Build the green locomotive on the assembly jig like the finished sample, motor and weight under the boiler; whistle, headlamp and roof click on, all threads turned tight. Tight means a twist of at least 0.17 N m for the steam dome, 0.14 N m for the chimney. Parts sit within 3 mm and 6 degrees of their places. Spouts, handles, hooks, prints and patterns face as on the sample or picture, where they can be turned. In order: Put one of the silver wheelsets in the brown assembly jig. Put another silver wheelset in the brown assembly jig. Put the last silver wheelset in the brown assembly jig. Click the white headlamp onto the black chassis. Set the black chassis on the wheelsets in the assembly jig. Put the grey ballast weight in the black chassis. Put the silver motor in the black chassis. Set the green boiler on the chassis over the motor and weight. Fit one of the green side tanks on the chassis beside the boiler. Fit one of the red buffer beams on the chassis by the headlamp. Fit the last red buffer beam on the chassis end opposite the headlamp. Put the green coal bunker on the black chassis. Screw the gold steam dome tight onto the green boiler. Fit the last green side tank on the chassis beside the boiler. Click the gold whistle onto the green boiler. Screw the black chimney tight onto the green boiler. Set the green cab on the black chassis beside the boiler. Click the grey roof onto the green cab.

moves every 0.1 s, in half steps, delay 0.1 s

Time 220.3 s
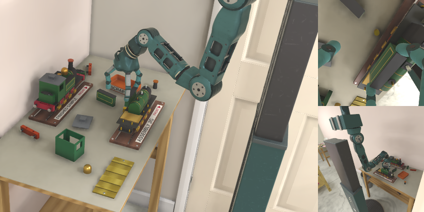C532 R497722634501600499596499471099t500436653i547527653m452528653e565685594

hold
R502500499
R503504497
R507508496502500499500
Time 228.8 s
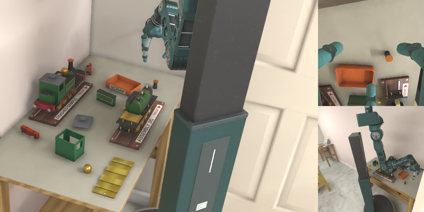C532 R516721714500600497565498424097t500441653i548528652m451528652e543685642

R405518508499442508500t500502500
R395518508499436511500t500503500
R388520509501436514500t500504500i493496500m507496500
R385520509504440517500t500501500i499500500m501500500
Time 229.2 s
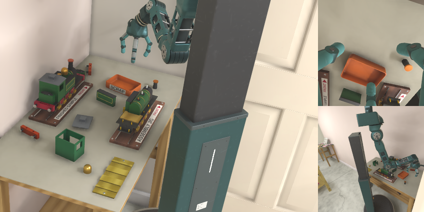C532 R495725715495600496591503459092t500444653i547527652m453527652e537682651

R387520507504444520500t500501500i501501500
R390520508503450523500m497502500
R394522507506456526500
R402522503506466526500
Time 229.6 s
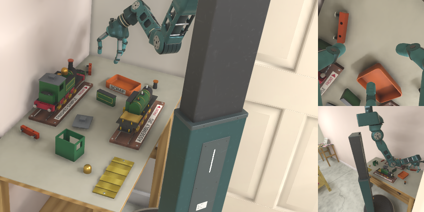C532 R472729717482598495598518494093t500445653i547527652m453527652e529677660

R412522503506474526500
R423524504505482525500
R436526504503488523500
R450526502502496519500
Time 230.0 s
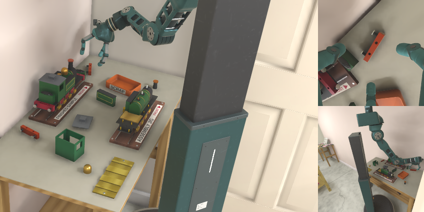C532 R455734717467594494594534510093t500445653i547527652m452528652e523672667

R462526501501500514500
R476522499502500509500
R487520500502500506500
hold
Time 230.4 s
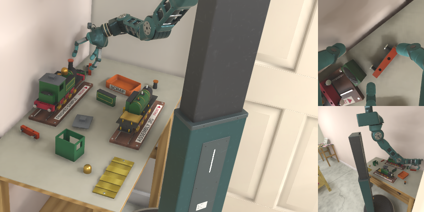C532 R449739718460592495591540511093t500445653i547527652m452528652e520669670

R500504500
hold
hold
Rt500511500i503501500m498501500
Rt500517501
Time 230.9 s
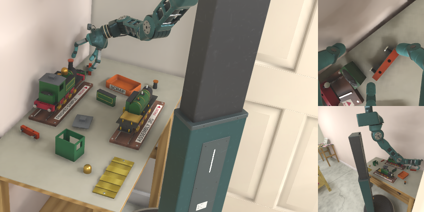C532 R449739718460591495591541510092t500448653i548528652m452528652e520669670

Rt500516501m498501500
Rt500515501
Rt500516499
Rt500514499
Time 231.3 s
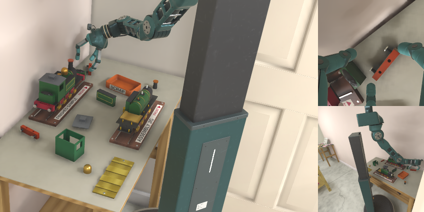C532 R449739718460591495591541510080t500469654i550529652m450529652e520669670

hold
hold
hold
hold
R499512498
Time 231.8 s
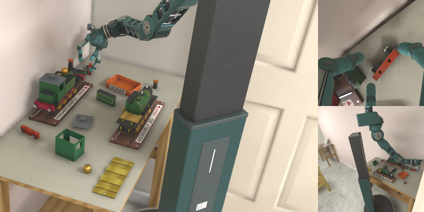C532 R449739718460591495591541510075t500478653i550529652m450529652e520669670

R499524498500502500500
R499524498
R500516500
hold
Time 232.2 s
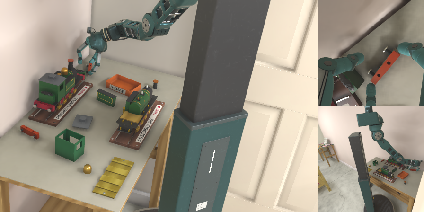C532 R448743717460591496591541510075t500478653i550529652m450529652e519668672

hold
hold
Rt500499500i492495500m508495500
hold
hold
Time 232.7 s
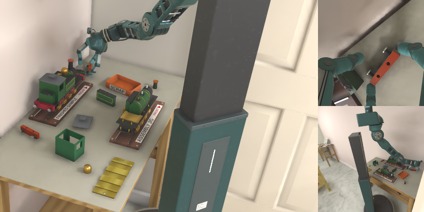C532 R449744717460591496591541510070t500478653i546527652m454527652e519668672

Ri493496500m507496500
Ri490494500m510494500
Ri487492499m513492499
Ri484491498m515491498
hold
Rm516491498
hold
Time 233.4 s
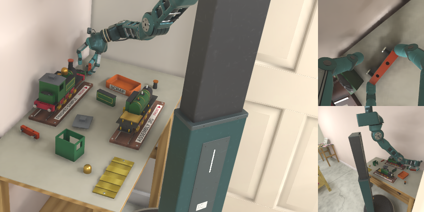C532 R449744717460591496591541510067t500477653i545526653m455526653e519668672

hold
R502496499504494499500
R502490499510488500500
R502488496518478500500
R505486493526470500500
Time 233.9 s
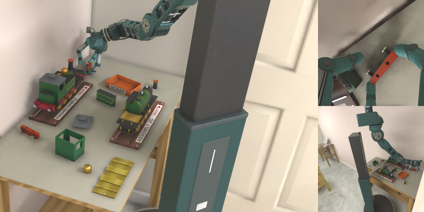C532 R449742717460592499590539520067t500477653i545526653m455526653e520669670

R509484492534460498500
R512482490540452495500
R515480487547446495500
R521482485550442492500
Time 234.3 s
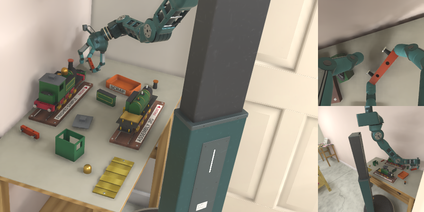C532 R451739716461591512578526557067t500477653i545526653m456526653e522673665

R524482482552440491500
R524482482551440489500
R528484480551442486500
R530484480551442484500
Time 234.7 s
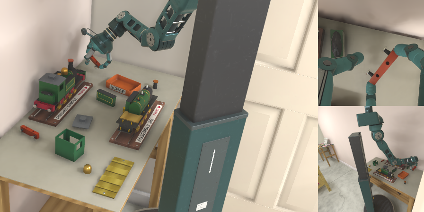C532 R456735712459587529547493588067t500477653i545526653m455526653e526677657

R533486478550442482500
R535484476549440481500
R538484474548440479500
R541484471548440476500
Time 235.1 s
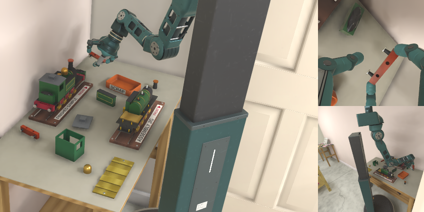C532 R464731708455580540504457590067t500477653i545526653m455526653e530682648

R544484469547440475500
R546484468544440472500
R549484468541440469500
R552484465539440465500
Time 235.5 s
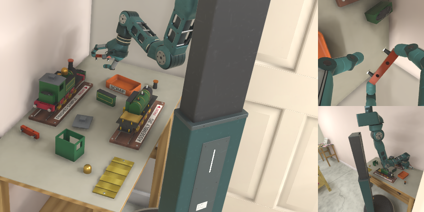C532 R473728701452576544458436564067t500477653i545526653m456526653e537685638

R555482466536440462500
R556482464534440459500
R556482461533442458500
R558482460530442455500
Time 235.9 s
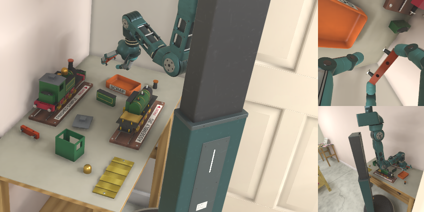C532 R485724693454578543421442522067t500477653i545526653m456526653e544686629

R559482459526442450500
R559484459522442448500
R559486459519442448500
R559486459516444448500
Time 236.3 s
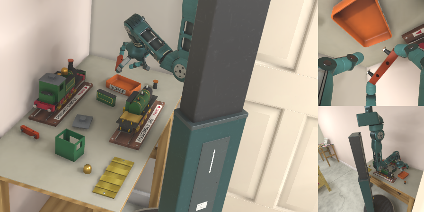C532 R498721685467586539406474477067t500477653i545526653m456526653e553686623

R558490457514444445500
R558494457511444441500
R555500457508446444500
R552504460507446445500
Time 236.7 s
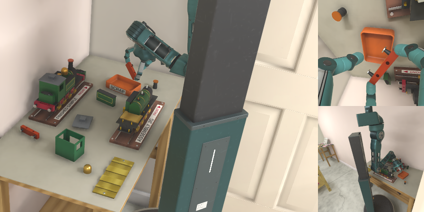C532 R510720676487592537420513441067t500477653i545526653m456526653e563684620

R545510463504448448500
R539516468503452453500
R531520472502458462500
R527522476500462469500
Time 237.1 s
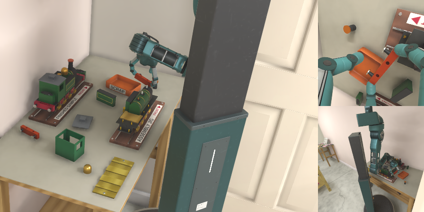C532 R519722669506592539454537419067t500477653i545526653m456526653e573682623

R518524480498470476500
R513524484496476483500
R508524491
R502522496499496498500
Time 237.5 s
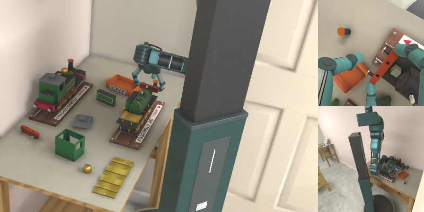C532 R522727666511591539474540412067t500477653i545526653m456526653e577680626

R499514498500500500500
hold
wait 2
R500502500
R502506496500502500500
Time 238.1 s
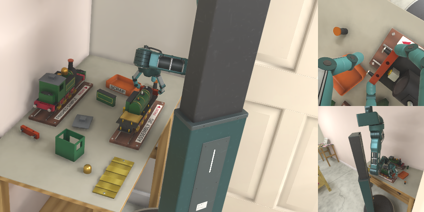C532 R522729665511591539474540412067t500477653i545526653m456526653e577680626

R503508495
R502510496502502499500
R499512498
R499512498
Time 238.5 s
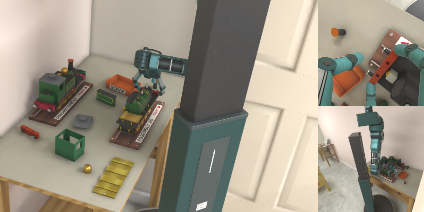C532 R523731665512591539473541413067t500477653i545526653m456526653e576681627

R500514500
R500514500
R500514500
hold
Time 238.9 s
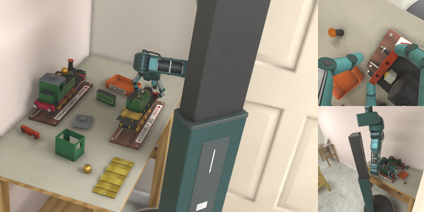C532 R523733665512591539473541413067t500477653i545526653m456526653e576681627

R499504498
hold
hold
hold
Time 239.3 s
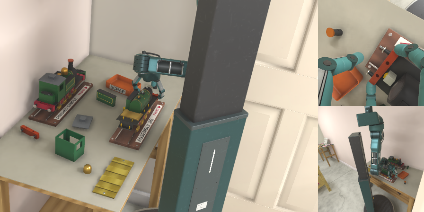C532 R523734664512591539473541413067t500477653i545526653m456526653e576681627

R497498500
R497496500
R497494500
hold
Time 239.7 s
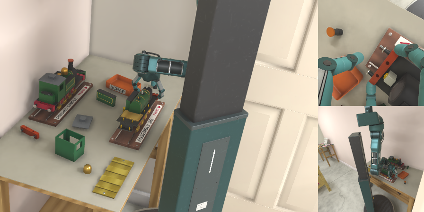C532 R522733664512591539473541413067t500477653i545526653m456526653e576681627

R498498501
R498498501
hold
hold
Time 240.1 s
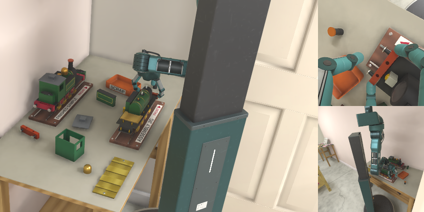C532 R522733664512591539473541413067t500477653i545526653m456526653e576681627

R497502500
hold
R497504500
R497506500
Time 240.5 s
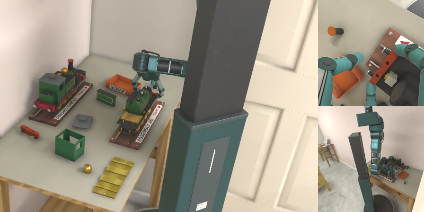C532 R522733664512591539473541413067t500477653i545526653m456526653e576681627

R497508500
R499508498
R499508498
hold
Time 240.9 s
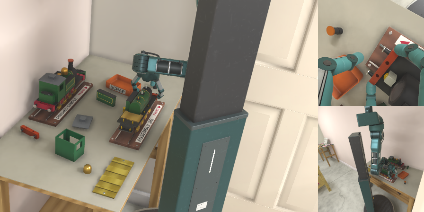C532 R522734664512591539473541413067t500477653i545526653m456526653e575681627

hold
R498500501
hold
hold
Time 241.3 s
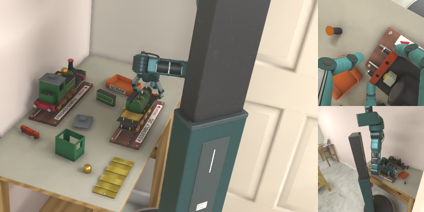C532 R522734664512591539473541413067t500477653i545526653m456526653e575681627

hold
hold
hold
hold
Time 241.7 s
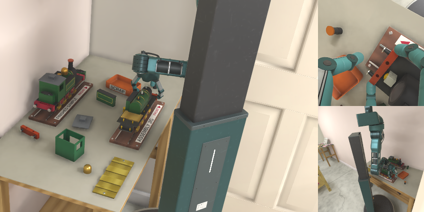C532 R522734664512591539473541413067t500477653i545526653m456526653e575681627

hold
R500502503
hold
hold
hold
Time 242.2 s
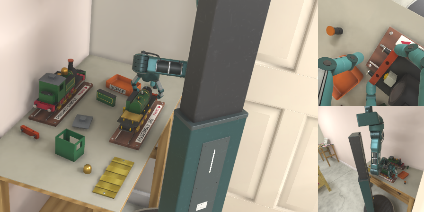C532 R522734665512591539473541413067t500477653i545526653m456526653e575681627

R502502499501502507500
R503500497502502512500
hold
hold
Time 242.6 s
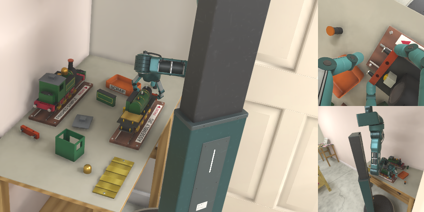C532 R522734664508591540471540413067t500477653i545526653m456526653e578680627

R497502503499500493500
R494502502497500484500
R494502502497500487500
hold
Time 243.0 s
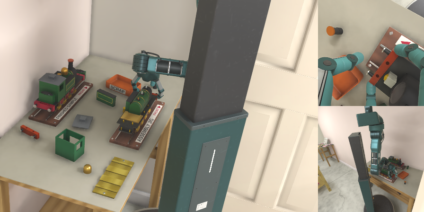C532 R521734665514591539474541413067t500477653i545526653m456526653e574681626

R503502500502502506500
R506502498504502515500
hold
hold
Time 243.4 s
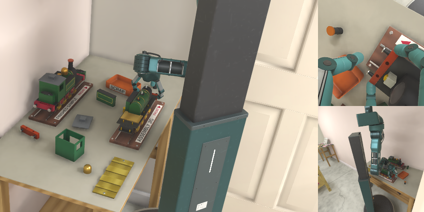C532 R522734664509591540472541413067t500477653i544525653m455526653e577680627

R496502501499500496500
R496502501498500491500
hold
R500502500500502500500
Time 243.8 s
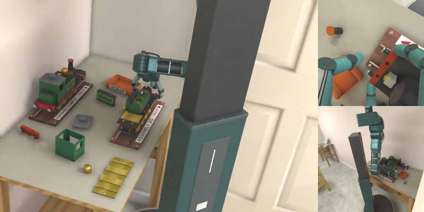C532 R522734665512591539473541413067t500477653i544526653m455526653e575681627

hold
R500502500500500503500
hold
hold
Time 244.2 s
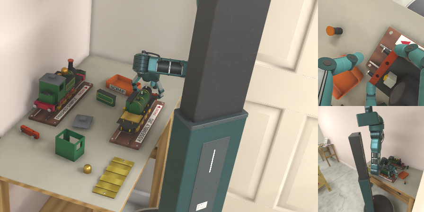C532 R522734665511591539473541413067t500477653i544526653m455526653e576681627

Ri510506500m489506500
Ri516509499m484509499
Ri516509498m484509498
Ri510506499
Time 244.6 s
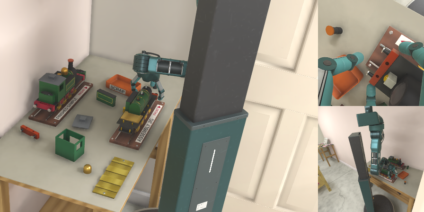C532 R522734665511591539473541413087t500477653i557533652m442533653e576681627

Ri501500500m501500500
Ri496498501m504497501
Ri495497501m505497501
hold
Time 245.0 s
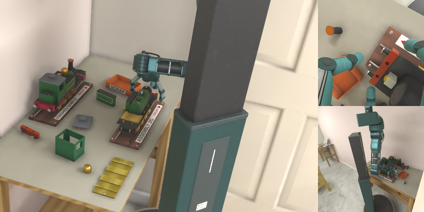C532 R522734665511591539472541413086t500477653i557533653m443533653e576681627

Ri498499500
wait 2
R499486498500498497500t500474500i487493500m513493500
R493470498499494493500t500468500i492496500m508495500
R478458492498484481500t500469499i500500499m501500500
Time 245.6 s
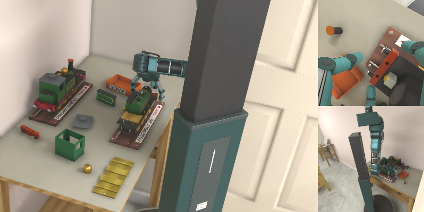C532 R522732664512591539474541413084t500463654i549528653m451528653e575681627

R463454484497472468500i505503500
R442448473497462458500
R425444463496456454500
R412450453497454461500
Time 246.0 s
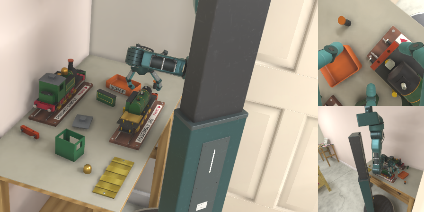C532 R513722660524588541503542409103t500440652i552530653m449530653e562685629

R407462447500456472500
R405474438504462486500
R404484434506470498500
R406492430505478509500
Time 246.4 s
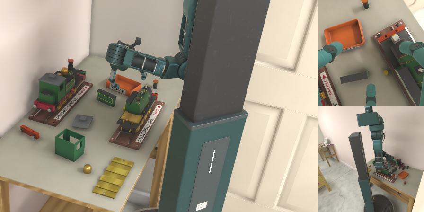C532 R493715649526583550536540416103t500440652i552530653m448530653e544686626

R409498427504482515500
R411502423505482519500
R412504422505482525500
R415504422503480529500
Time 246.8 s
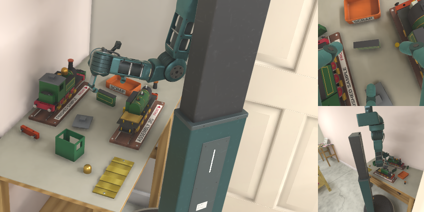C532 R474714634510582556543548423103t500440652i552530653m448530653e532684618

R417506421500478528500
R417506421496478527500
R417508421491476523500
R415510422484476521500
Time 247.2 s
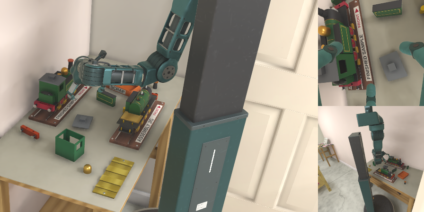C532 R456716618486582556544556429103t500440652i552530653m448530653e524681610

R416512424477478516500
R413516426466482510500
R413520429455484506500
R413526435442488499500
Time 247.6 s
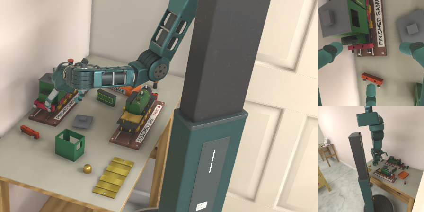C532 R437719601471588537549547426103t500440652i552530653m448530653e515677605

R415530441434490492500
R425534453429496489500
R440536464427500487500
R458538477437504490500
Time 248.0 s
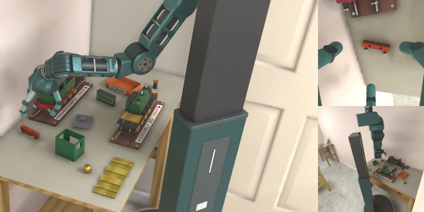C532 R421726588475596492554507416103t500440652i552530653m448530653e503672607

R474538488451504491500
R489544493472502494500
R496544498
R500538500
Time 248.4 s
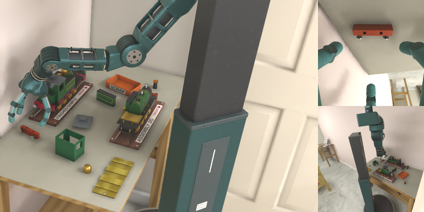C532 R416734585480591465552480417103t500440652i552530653m448530653e499670611

R501526502
R503514500
hold
R501502502
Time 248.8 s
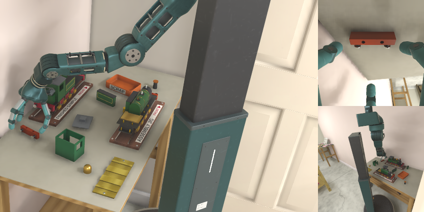C532 R416739585479591465552480417103t500440652i552530653m448530653e499669611

hold
hold
R500512497500502500500
R503522495
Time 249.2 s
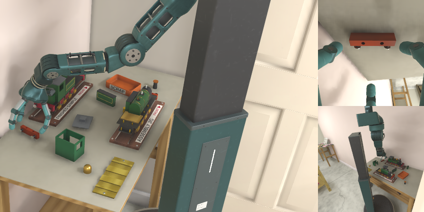C532 R416739585479591465552480417103t500440652i552530653m448530653e498669610

R505524496
R502516499
R500508500
hold
